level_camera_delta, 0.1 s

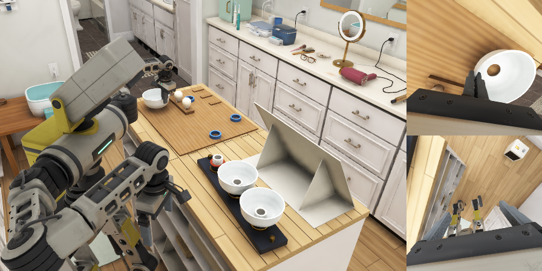R -113 670 612, 0 100 0, -33 0 -94, 110. L -194 811 1551, -9 99 10, -69 -14 71, 3. Base. Camera 881, 0 55 83, 100 0 0

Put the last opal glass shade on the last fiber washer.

R500500499 L519480475500500501497 B500500500
